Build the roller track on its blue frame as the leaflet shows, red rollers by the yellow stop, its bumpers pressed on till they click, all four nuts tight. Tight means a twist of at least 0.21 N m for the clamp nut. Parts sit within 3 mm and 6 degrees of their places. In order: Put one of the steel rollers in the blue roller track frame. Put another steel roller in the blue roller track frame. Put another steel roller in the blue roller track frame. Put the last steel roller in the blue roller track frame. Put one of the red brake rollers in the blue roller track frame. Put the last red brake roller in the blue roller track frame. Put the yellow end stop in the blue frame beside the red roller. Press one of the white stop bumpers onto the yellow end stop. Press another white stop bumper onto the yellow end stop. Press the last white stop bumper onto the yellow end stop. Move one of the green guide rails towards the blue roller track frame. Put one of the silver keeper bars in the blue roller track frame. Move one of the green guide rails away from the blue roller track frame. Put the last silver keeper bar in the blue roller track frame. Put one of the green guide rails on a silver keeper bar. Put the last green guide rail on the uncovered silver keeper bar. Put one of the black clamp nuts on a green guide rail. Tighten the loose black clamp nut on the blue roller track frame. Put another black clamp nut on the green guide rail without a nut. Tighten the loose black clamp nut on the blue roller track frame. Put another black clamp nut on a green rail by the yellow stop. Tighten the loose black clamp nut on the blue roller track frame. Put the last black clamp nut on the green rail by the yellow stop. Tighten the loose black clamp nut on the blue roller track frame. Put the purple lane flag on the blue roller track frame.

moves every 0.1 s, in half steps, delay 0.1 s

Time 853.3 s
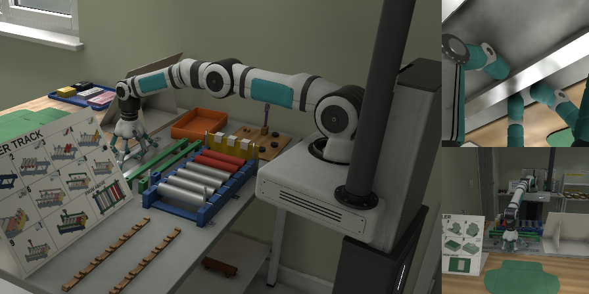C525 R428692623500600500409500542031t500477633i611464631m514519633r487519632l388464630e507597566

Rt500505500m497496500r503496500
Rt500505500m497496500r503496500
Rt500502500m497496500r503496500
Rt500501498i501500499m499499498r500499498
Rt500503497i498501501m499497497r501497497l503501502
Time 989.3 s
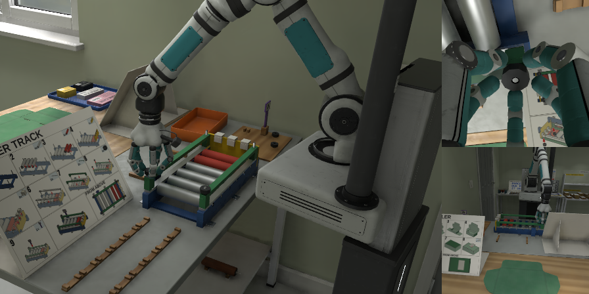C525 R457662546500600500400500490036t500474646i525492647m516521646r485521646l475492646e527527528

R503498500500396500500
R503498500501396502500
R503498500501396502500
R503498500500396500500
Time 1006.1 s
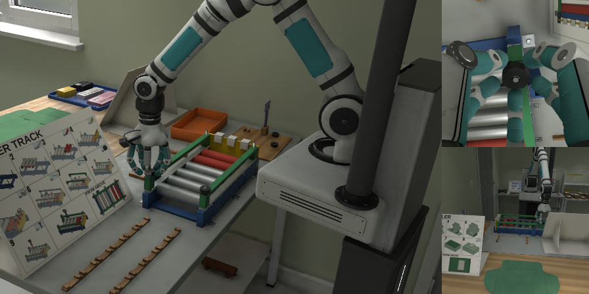C525 R457662546500600500487500599036t500474646i525492646m516521646r484521646l475492646e527527528

R503498500500396500500
R503498500498396501500
R503498500498396501500
R503498500500398500500
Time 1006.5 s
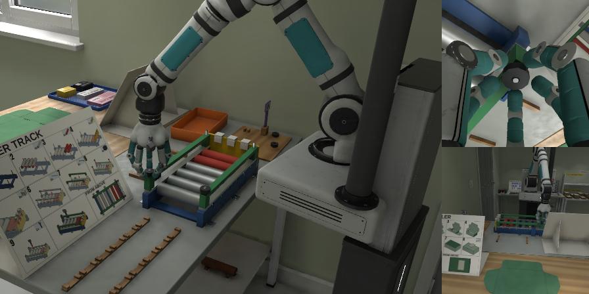C525 R457662546500600499421500562037t500474646i525492646m516521646r484521646l475492646e527527528

R503498500501398502500
R503498500500396500500
R503498500500396500500
R501498502500396500500
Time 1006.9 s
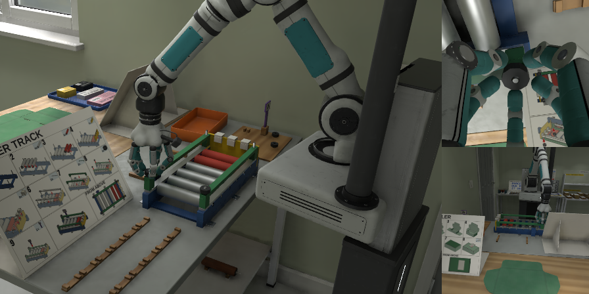C525 R457662546500600500400500500037t500474646i525492646m516521646r484521646l475492646e527527528

R503498500500396500500
R503498500500396500500
R503498500500396500500
R503498500500398500500
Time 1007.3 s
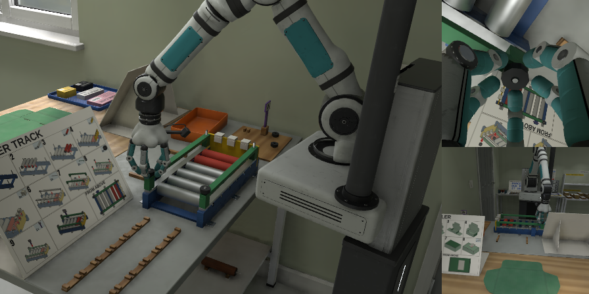C525 R457662546500600500429500430037t500474646i525492646m516521646r484521646l475492646e527527528

R503498500498398501500
R503496500500396503500
R503496500501396502500
R503498500500396500500
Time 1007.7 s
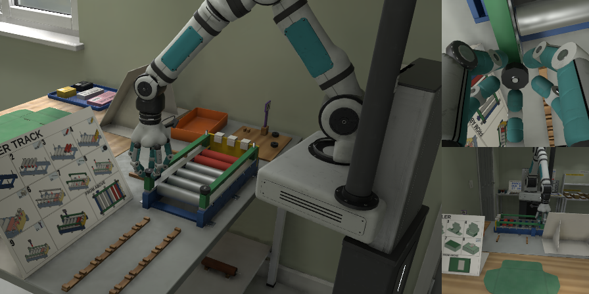C525 R457662546500600500507500400037t500474646i525492646m516521646r484521646l475492646e527527528

R502498499500396500500
R503498500500396500500
R503498500500398500500
R503498500500424500500
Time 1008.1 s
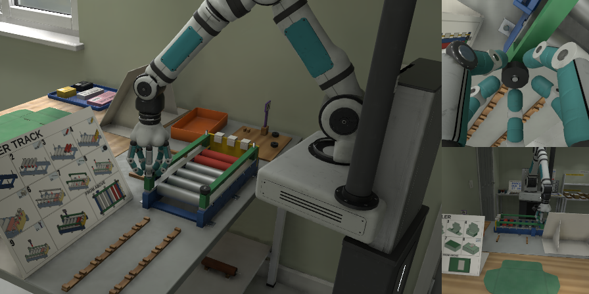C525 R457662546501600500575500433037t500474646i525492646m516521646r484521646l475492646e527527528

R503498500498464501500
hold
hold
hold
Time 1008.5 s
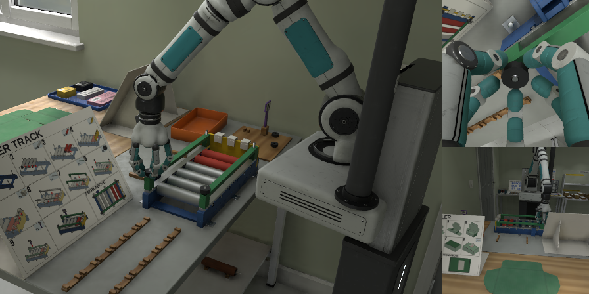C525 R457662546500600499589499454037t500474646i525492646m516521646r484521646l475492646e527527528

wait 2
R501500502
R501502502
hold
R503498500
hold
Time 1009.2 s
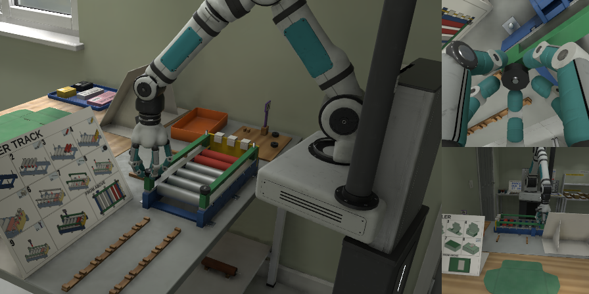C525 R457663546500600499589499454037t500474646i525492646m516521646r484521646l475492646e526527528

Rt500502500i499500500m499499500r501499500l501500500
R503498500501502502500t500504500i495501500m497497500r503496500l504501500
R503498500501504502500t500505500i492503500
R503498500500506500500t500505500i496502500m497496500r503496500l504501500
R503498500500520500500t500505500i495502500m498496500r503496500l504501500
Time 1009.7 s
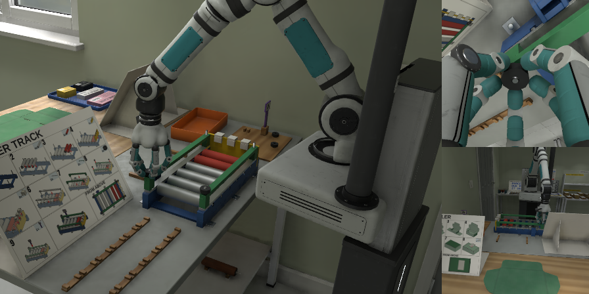C525 R457663546500600500588500452029t500478647i521493647m513519646r487518647l478493646e527527528

R503498500500556500500t500499500i499500500m498496500r503496500l504501500
R503498500500588500500t500501500m500499500r501499500l502501500
R503500500500604500500t500513493i484506490m490486490r510486490l515505491
R503500500500606500500t500525485i470511478m481475478r517474478l529509479
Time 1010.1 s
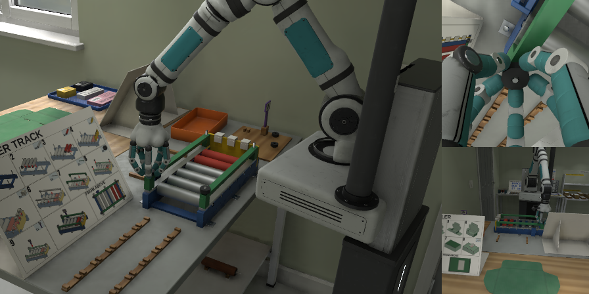C525 R457663546500600500557500418027t500478647i520493647m513517647r488517647l480494647e527527528

R503498500500606500500t500530479i463513469m477470470r521468469l536510470
R503496500500606500500t500530479i463514468m476469469r521467468l537510469
R503496500500606500500r520466467
R503496500500606500500l538508468
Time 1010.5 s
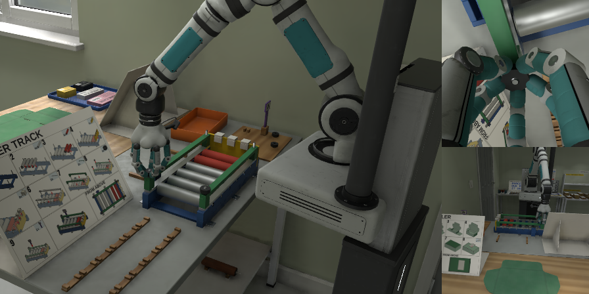C525 R457663546500600500481500402022t500481646i516492645m511515645r491517645l482496645e527527528

R503494500500608500500t500529479i465516468
R503494500498608501500
R503494500498606501500r519465467
R503494500500606500500
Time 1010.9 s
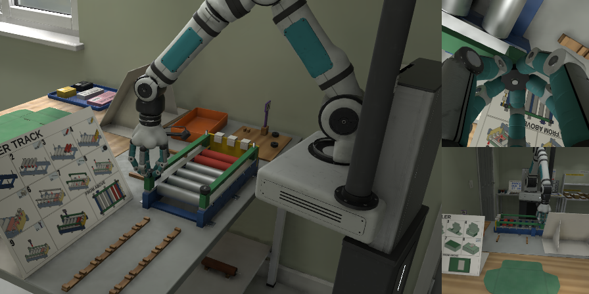C525 R457663546500600500423500436022t500481646i516493645m511515645r491517645l482495645e527527528

R503494500500606500500
R503494500500606500500r518464467l538507468
R503494500498608501500
R503494500498608501500i465517468
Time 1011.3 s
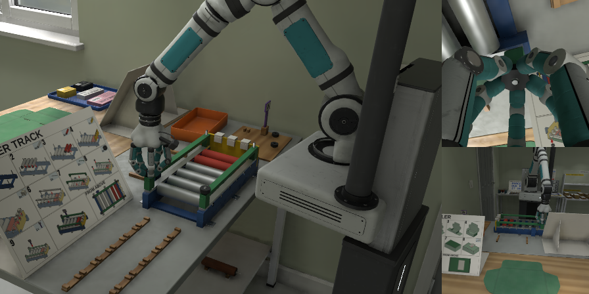C525 R457663546500600500402500519022t500481646i516493645m511515645r490516646l482495645e527527528

R504494502500606500500
R504494502500606500500
R504494502500606500500
R504494502500606500500
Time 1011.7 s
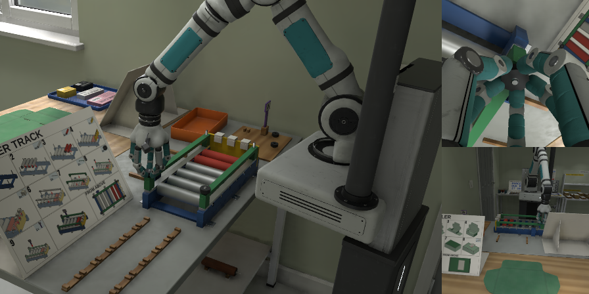C525 R457663546500600500445500583022t500481646i517493645m511515645r490516646l482495645e526527528

R503494500500608500500r517463467
R503494500498608501500
R504494499498608501500
R504494499500608500500i466519468m476471470r516463467l539506468
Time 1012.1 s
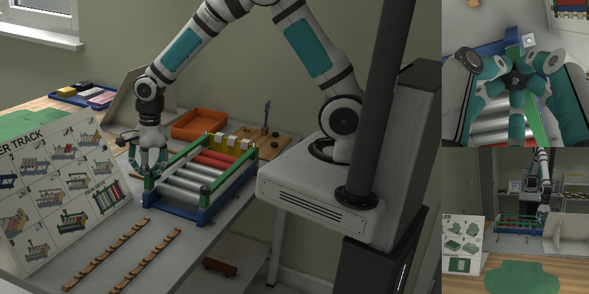C525 R457663546500600499520501598021t500481646i516492645m512514645r491517645l482496645e526528528

R503494500500608500500
R503494500500608500500i467524468m473474470r511460467l540500468
R503494500500606500500i468526469m471476471r509459467l540496468
R503492500500574500500i470528469r506458467l541493468
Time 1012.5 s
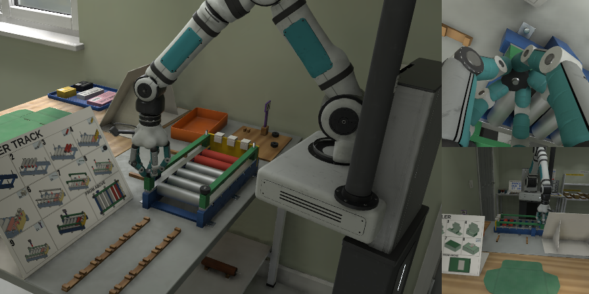C525 R457663546500600499578500563021t500482645i514488645m516510644r497519644l482501644e526528528

Rt501529480i470530469m469479472r505457467l541491468
Ri471531468m468479471l541490467
Rt501529479i471532468m467480471r504456466l541489467
Rt501525483i470528470m472478474r507459468l540493469
Rt500511494i487514491m486491492r506481489l519499490
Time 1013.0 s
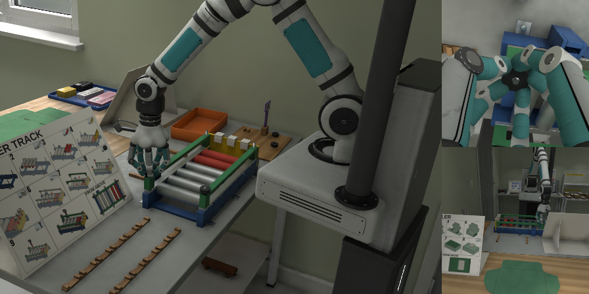C525 R457663546500600499593500537022t500482645i514487645m516510644r497519645l482501644e526527528

Rt500499500i500500501m500500501r500500501l500500501
Ri501500500m500501500r499500500l499500500
R503494500502506499500r498500500
Rt500500499i501501499m499501499l500498499
R503498500500502500500t500499499i502501499m500502499r498500499l499498499
